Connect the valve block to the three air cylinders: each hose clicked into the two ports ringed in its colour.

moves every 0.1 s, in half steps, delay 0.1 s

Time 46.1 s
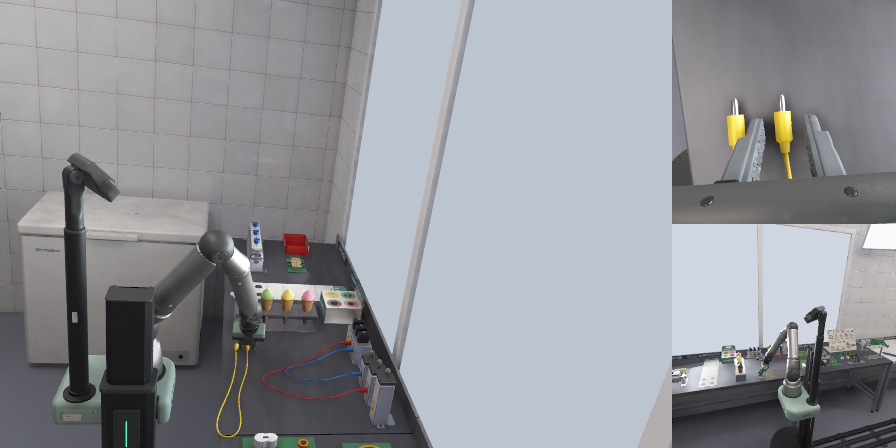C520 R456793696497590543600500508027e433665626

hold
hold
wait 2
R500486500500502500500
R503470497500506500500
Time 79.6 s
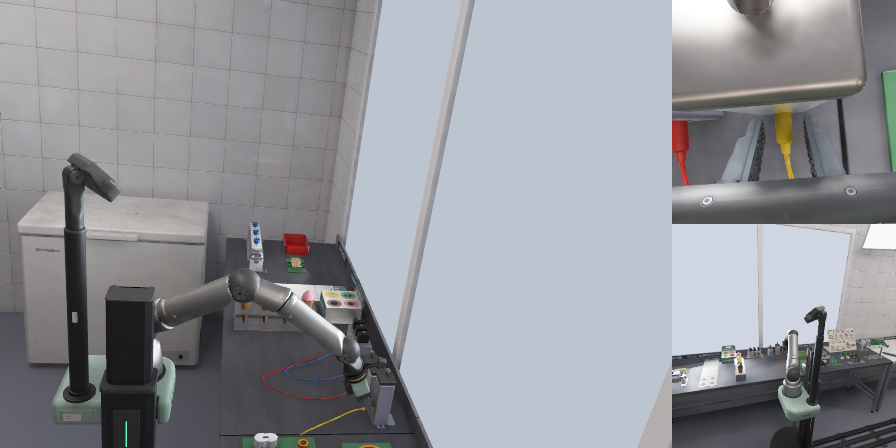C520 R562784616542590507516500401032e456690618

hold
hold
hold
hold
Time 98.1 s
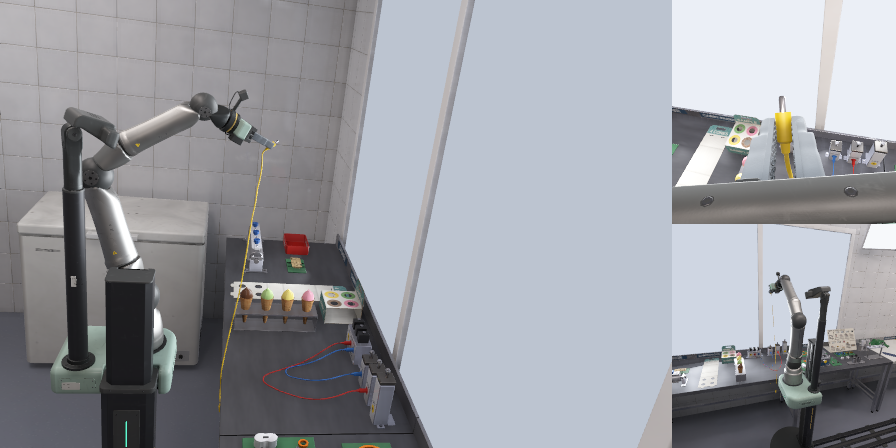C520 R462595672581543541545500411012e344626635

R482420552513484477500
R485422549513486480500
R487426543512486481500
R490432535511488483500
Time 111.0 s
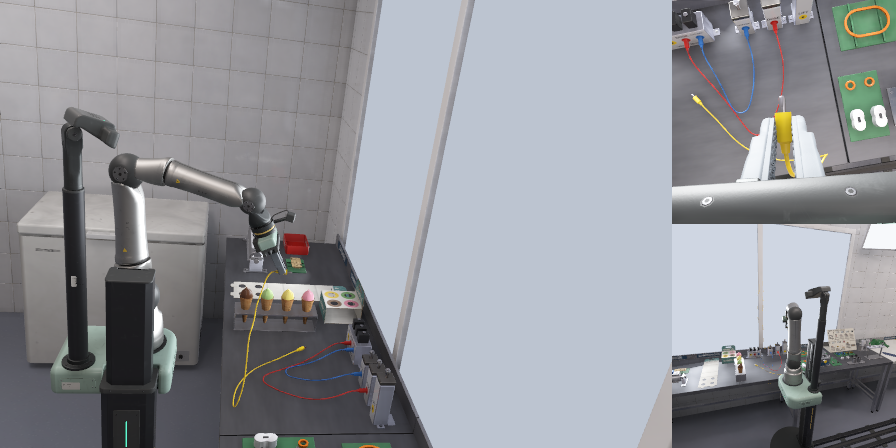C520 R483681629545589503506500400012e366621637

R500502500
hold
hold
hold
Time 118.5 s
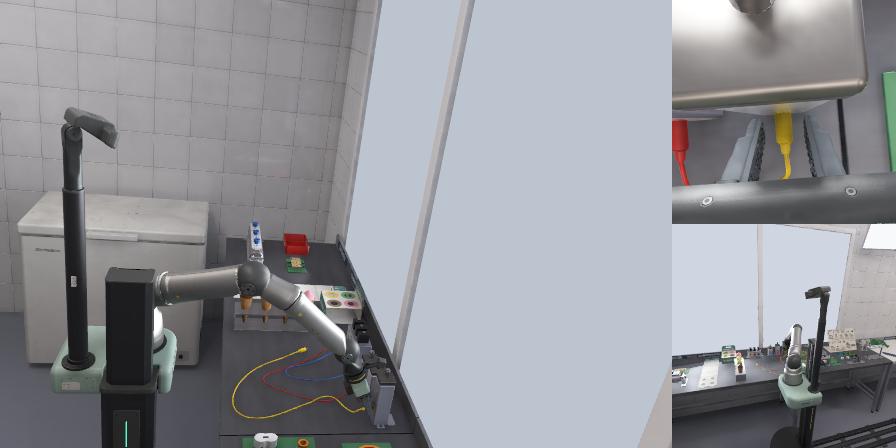C520 R562784616542590507517500401032e463679608

R482470501
R467450510500496500500
R451448530500490500500
R440466565499484502500
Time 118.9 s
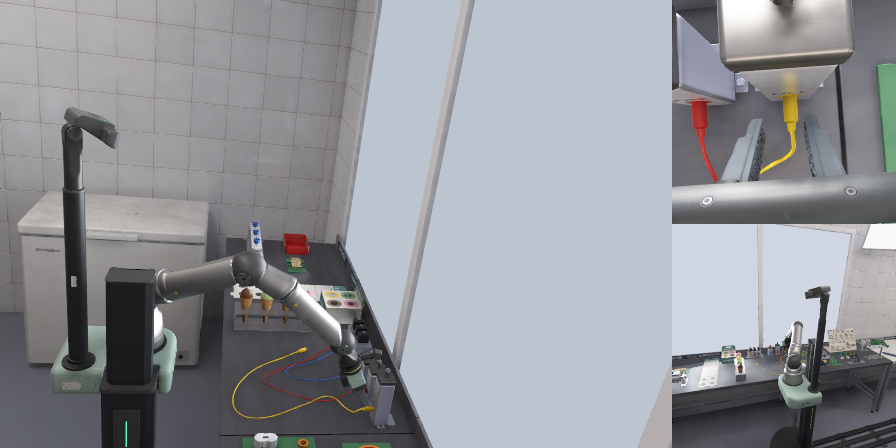C520 R554774619543590509520500402032e457667608

R434490595500482503500
R432504607500482503500
R431510606499482502500
R434512605498482503500
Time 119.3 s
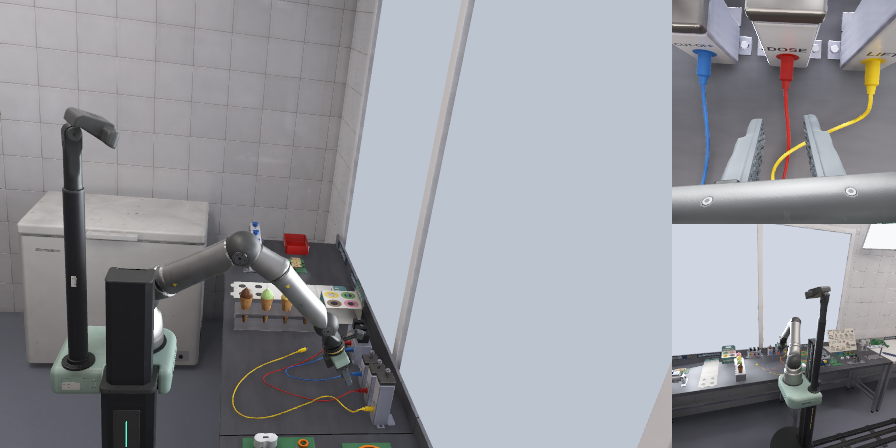C520 R540774641540591514533500406032e453658618

R434512605499482504500
R434510605500482503500
R432512607500482503500
R432512607499482502500
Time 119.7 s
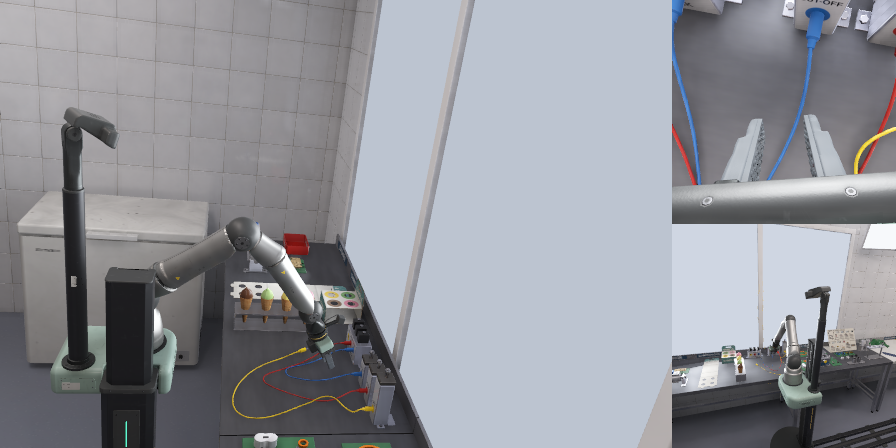C520 R525776665536592519546500411032e450653631

R434512605499482502500
R434510605499482502500
R437510601499482502500
R444508588499484502500
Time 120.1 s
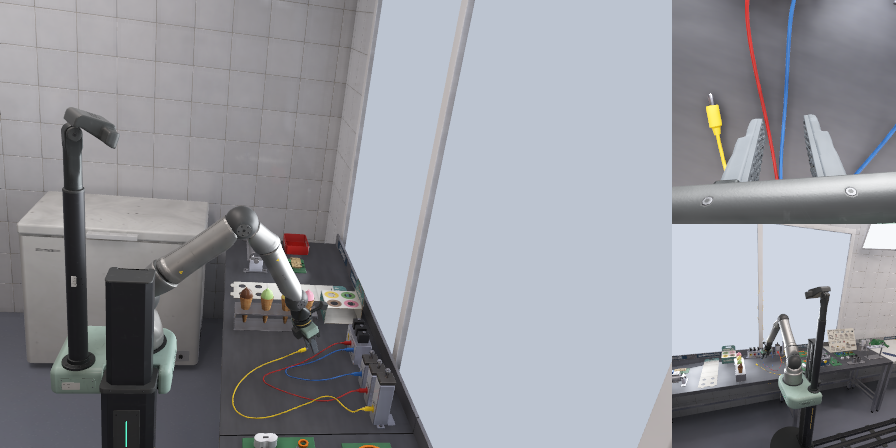C520 R511779688532592522558499419032e447651647

R455506568500488503500
R469504547500492503500
R485504526
R494502511500498500500
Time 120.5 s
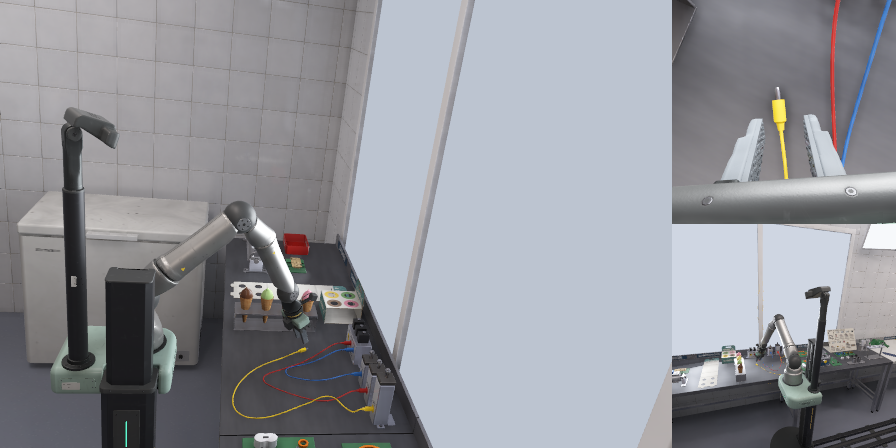C520 R504780699529593524563500422032e445651654

hold
hold
hold
R503512502
R506526505
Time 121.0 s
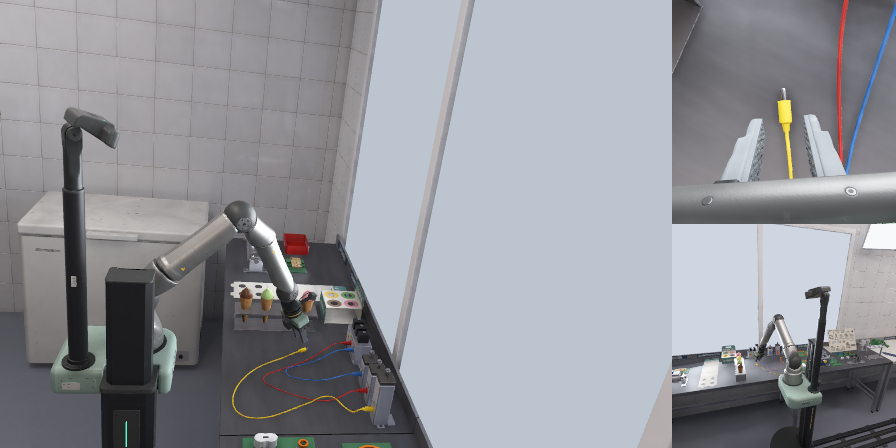C520 R503780700530592524563500423032e445652655

R509540507
R511546506
R506544505
R503534502
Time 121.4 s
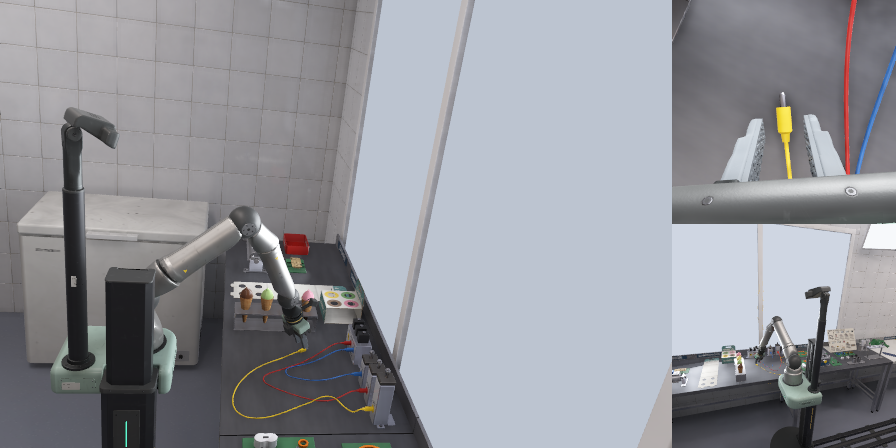C520 R505788701529593524563500423032e449657657

R500520500
R500510500
R500506500
hold
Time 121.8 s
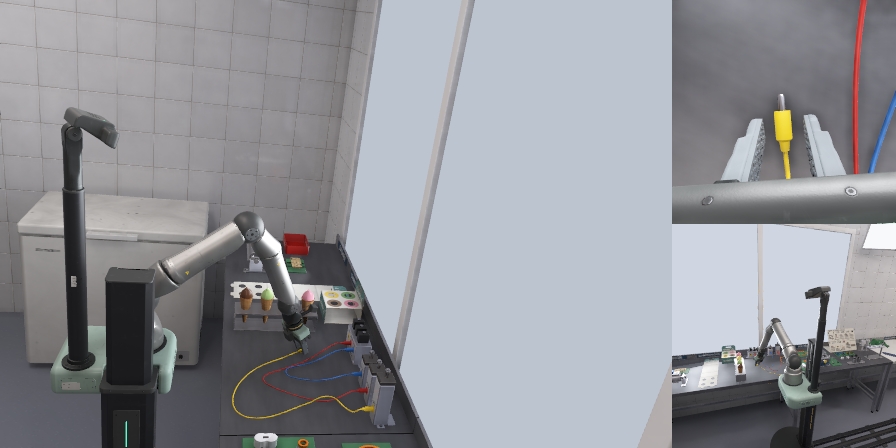C520 R505793701529592524563500423032e451661660

hold
R500498500500500500468
hold
hold
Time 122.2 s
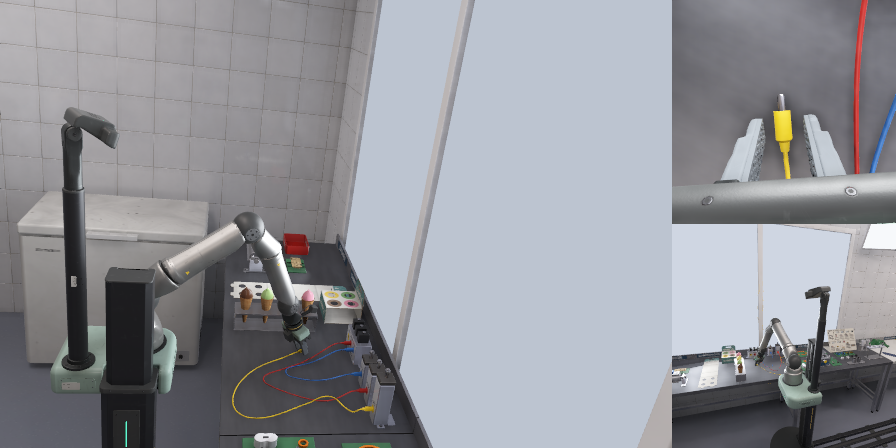C520 R505793701529592524563500423014e451661659

hold
hold
hold
R500488500
R502474501500504500500
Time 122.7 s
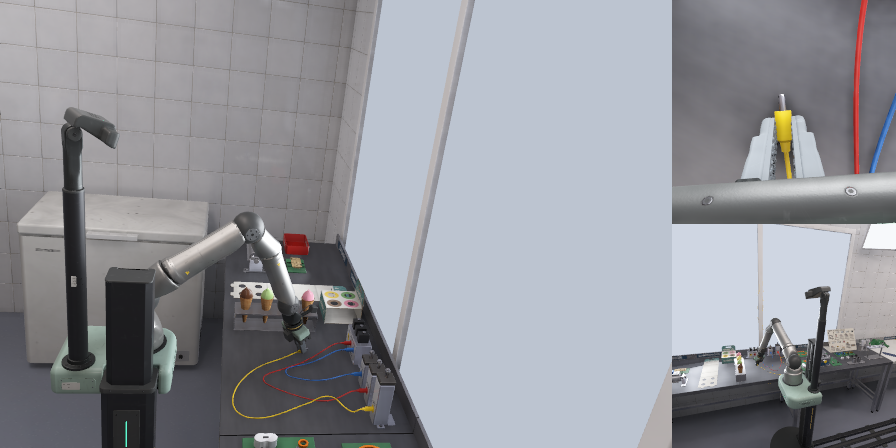C520 R505793701529593524563500423012e451661659

R506452502500514500500
R517436508500522500500
R546438526500530500500
R578456546499536502500e489516550
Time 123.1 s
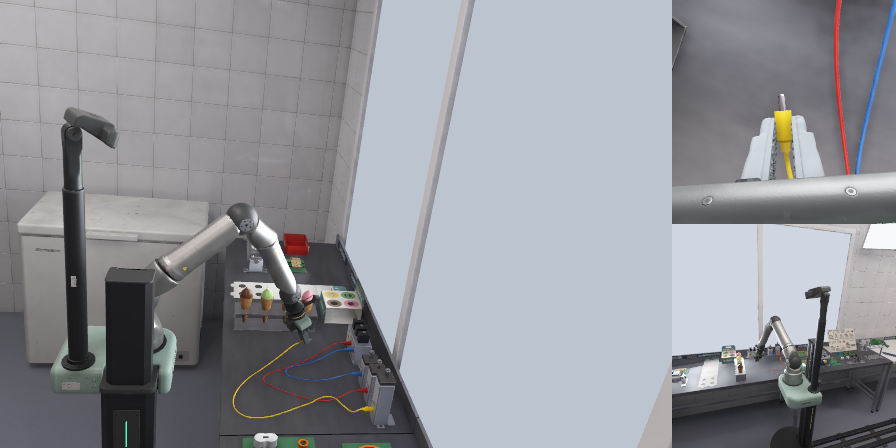C520 R511780704533592520550500414012e444655663

R597482558499538502500e508550562
R600506554498538499500e520574566
R588520546500532497500e524580557
R571528532501526498500
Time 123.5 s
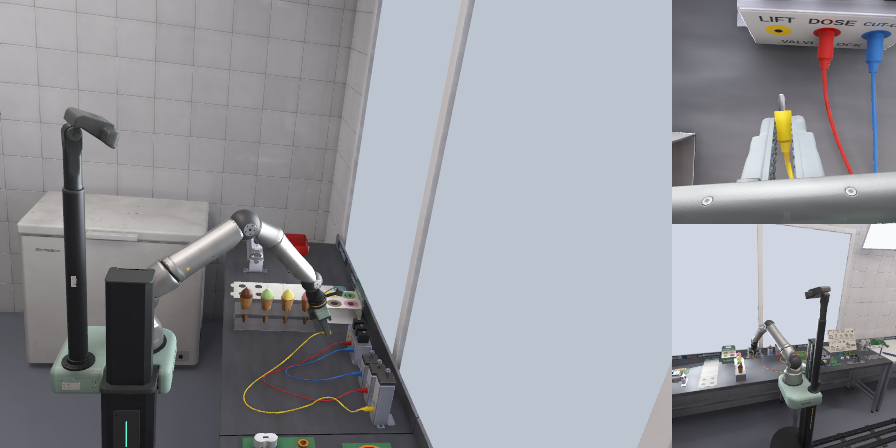C520 R531780715536593509525499403012e448669676

R548526517501518498500
R526520505
R512510501501502498500
R503504500500502500500
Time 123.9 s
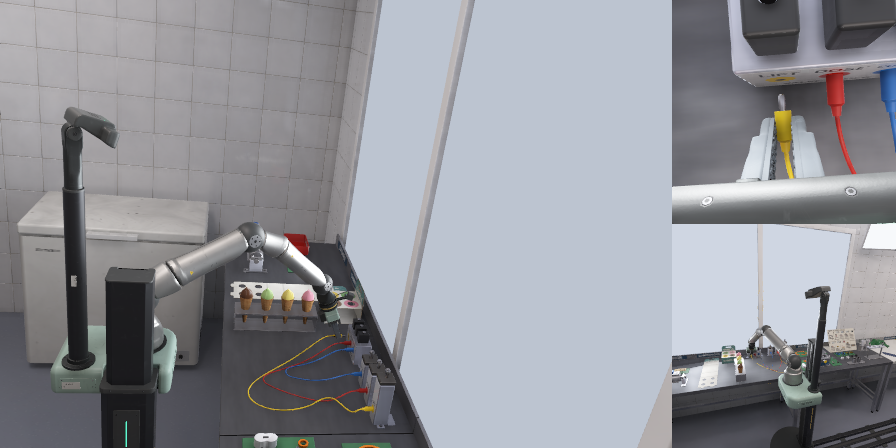C520 R538784717537593506517500401012e451678679

hold
hold
hold
R509500502501500498500
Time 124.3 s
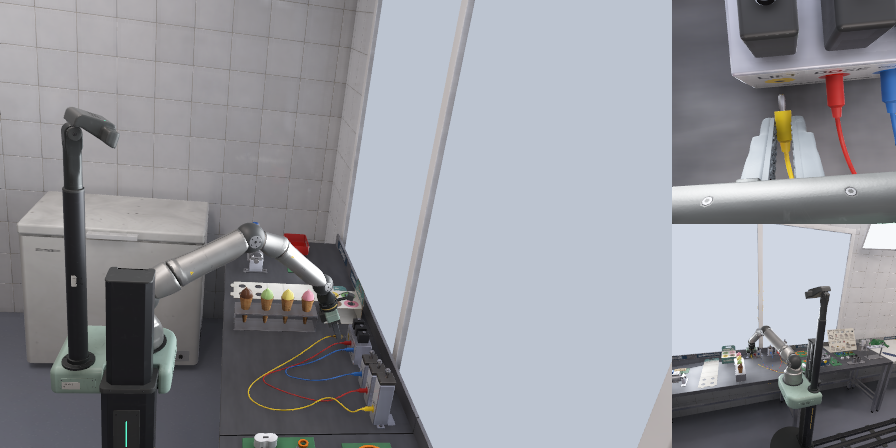C520 R538784717537593506516500401012e451678679

R516500502500500497500
R519500502
R518500503
R518500503
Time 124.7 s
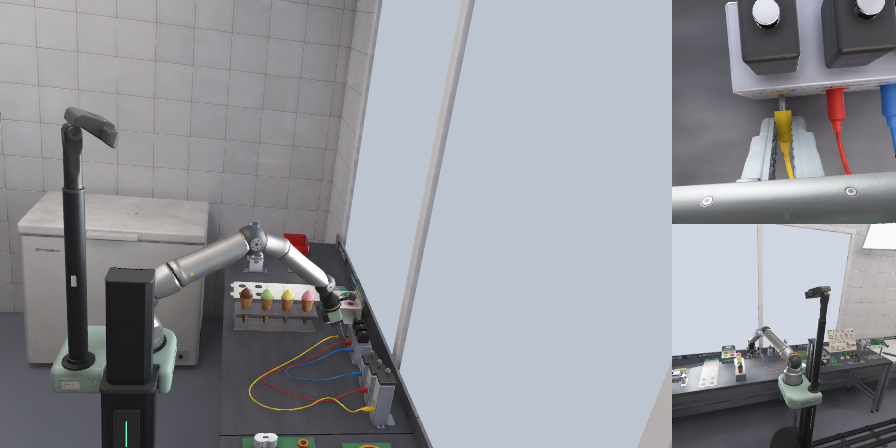C520 R542784718538592506516499401012e452681679

R520502503501500498500
R525502504
R526502502
R528502504
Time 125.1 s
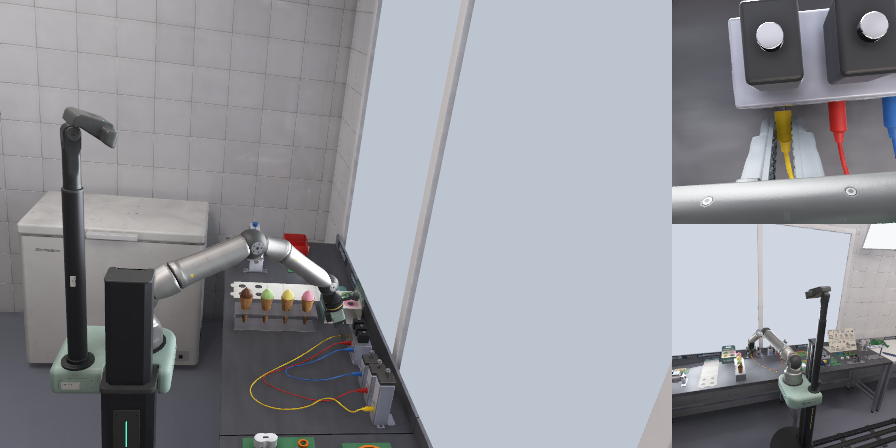C520 R544784719537593506516499401012e454684679

R528502504
R528502504
R529502505
hold
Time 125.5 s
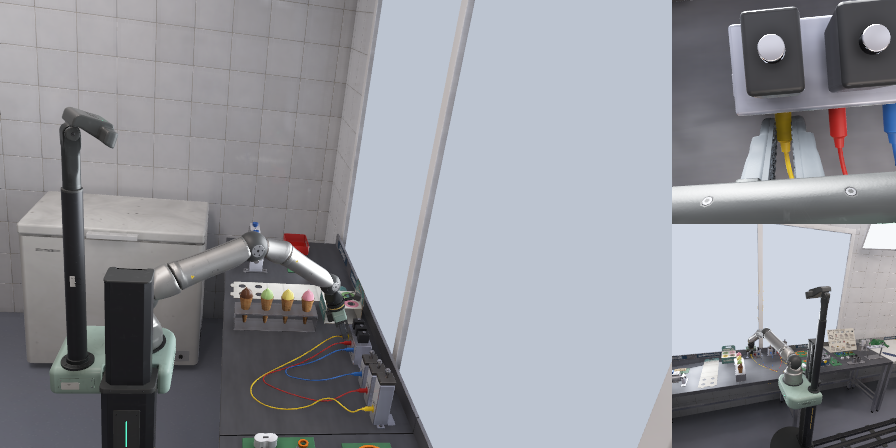C520 R545784719536593505516499401012e454685679

hold
R532502505
R535502504
hold
hold
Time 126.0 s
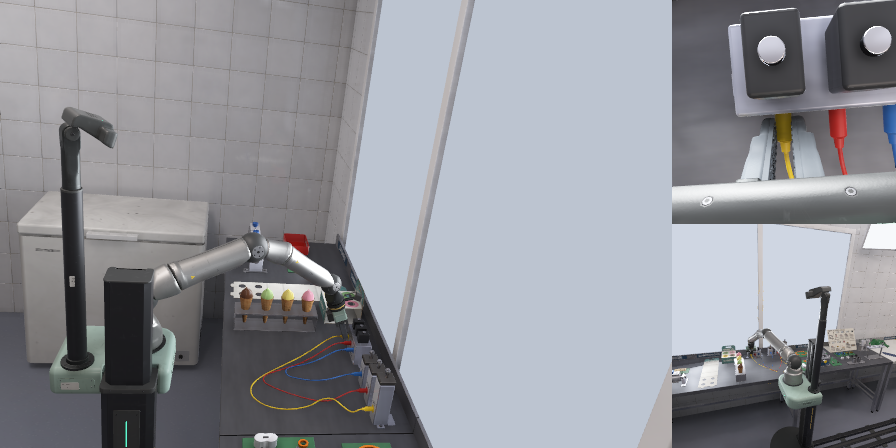C520 R545784719535594505516499401012e455686678

R523502503
R512502501
R503500500
R497500498
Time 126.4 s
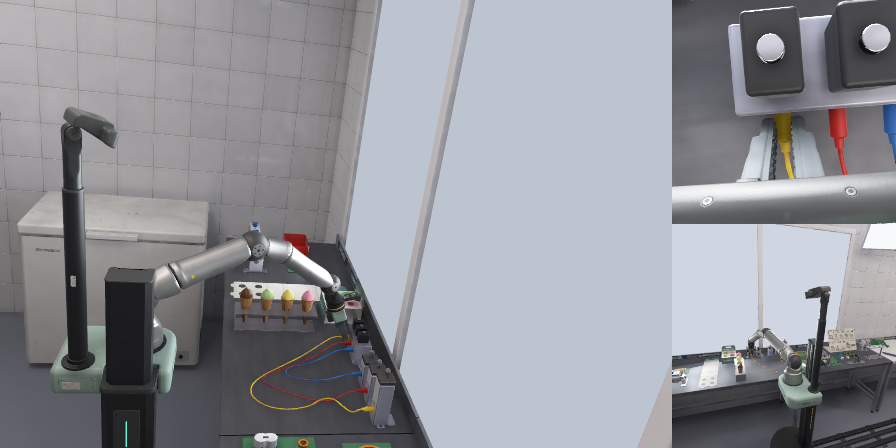C520 R545784719537593506516500401012e454684678

hold
hold
R500500500500500500500
hold
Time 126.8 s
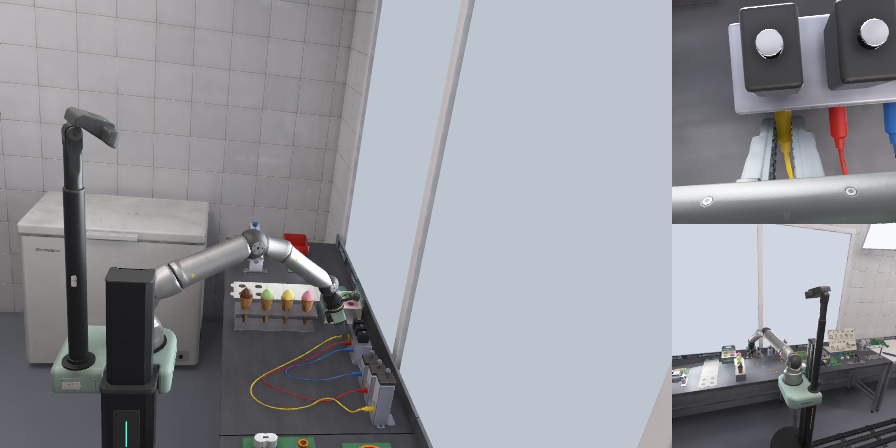C520 R545784719539592506516500401012e453683679

hold
hold
R500500500500500500520
hold
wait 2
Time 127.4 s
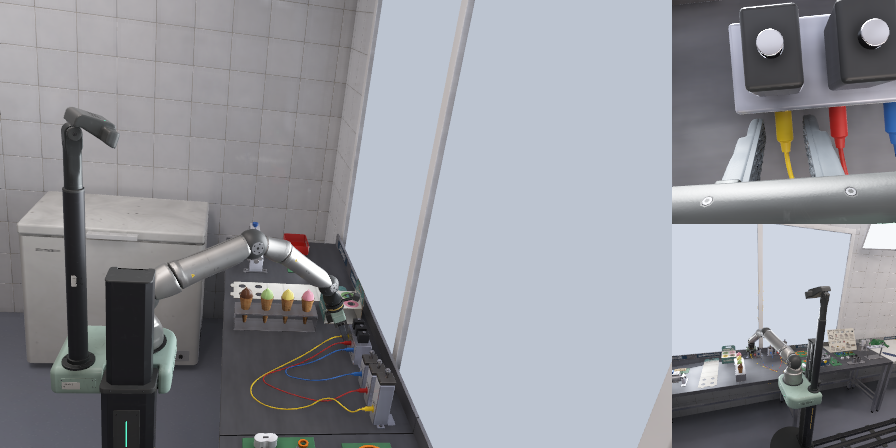C520 R545784719539592506516500401032e453683679

R498498499
R493488499
R487474497
R472452494
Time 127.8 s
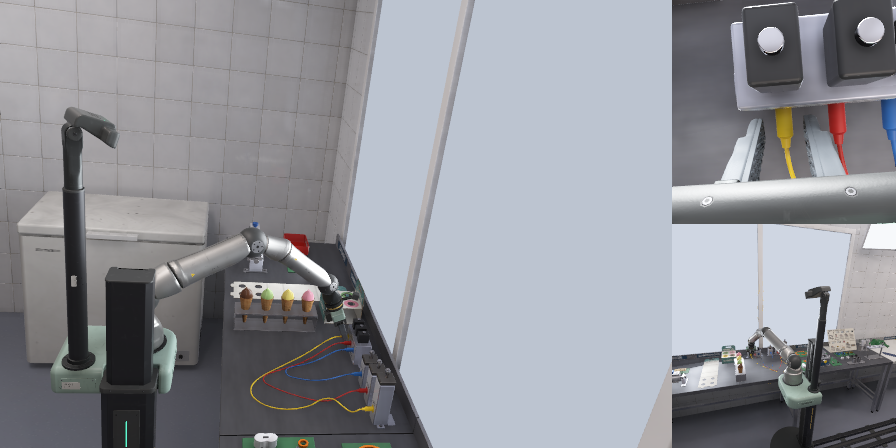C520 R544782719539592507516500401032e453682679

R458430493500500500522
R441420492
R429424488499500502520
R423430486
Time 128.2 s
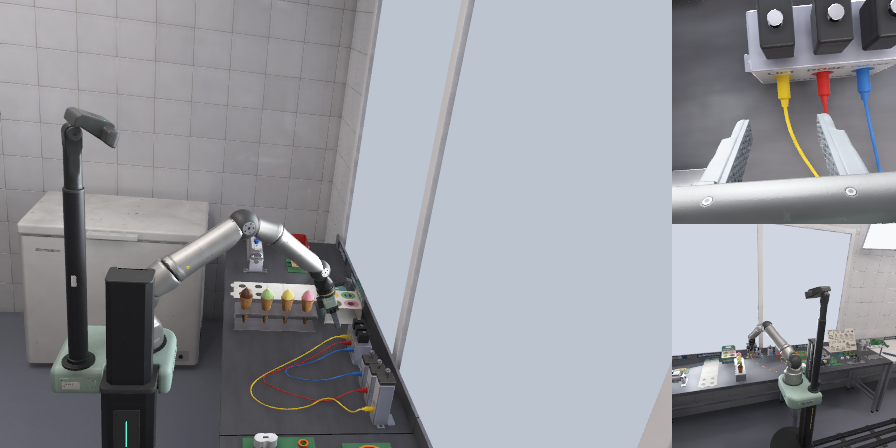C520 R531765716539592507517500401073e441661677

R423438486499500502507
R439454491
R462472493
R482488497
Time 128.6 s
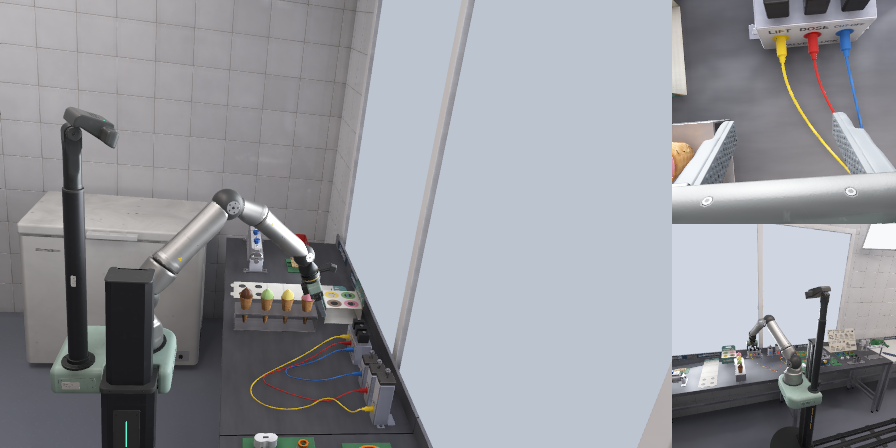C520 R518755714539592506517500401080e430649674

hold
hold
hold
hold
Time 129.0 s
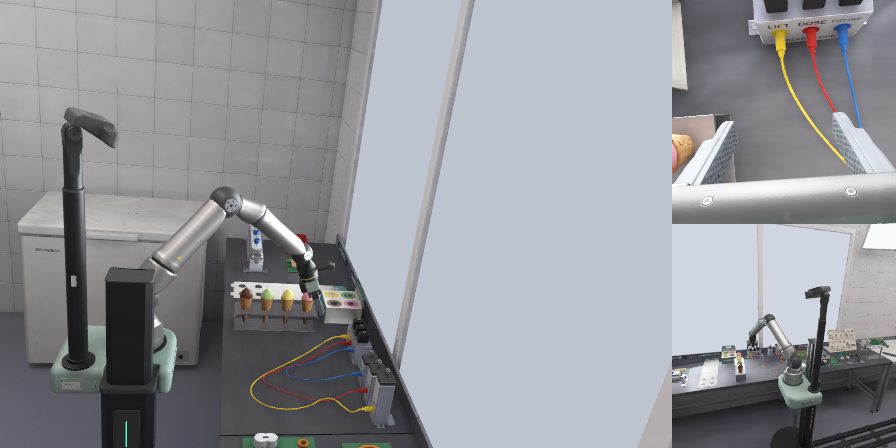C520 R517754714538592506517500401080e430648674

hold
hold
hold
hold
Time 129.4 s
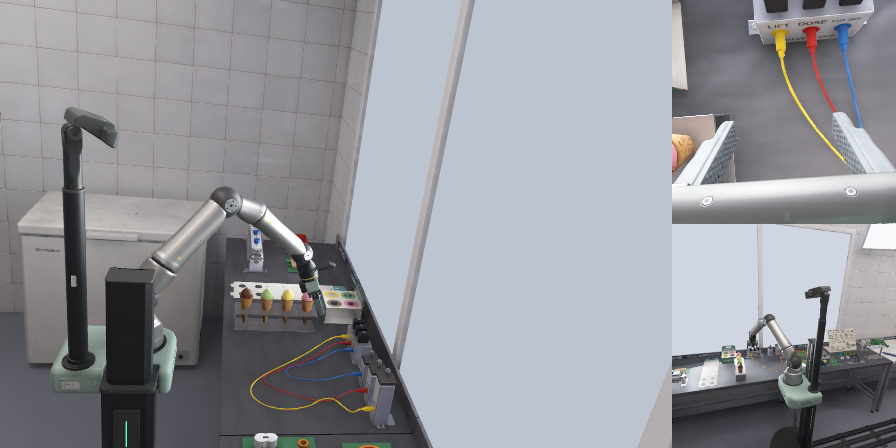C520 R517754714538592506517500401080e430648674

hold
hold
hold
hold
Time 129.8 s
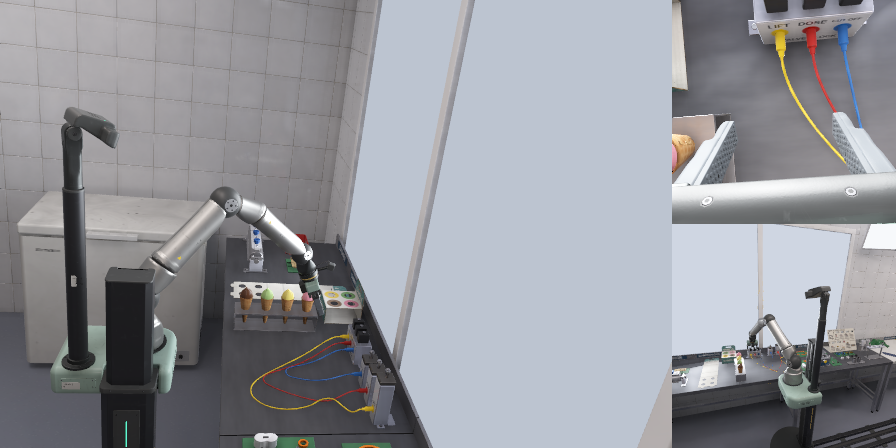C520 R517754714538592506517500401080e430648674

done
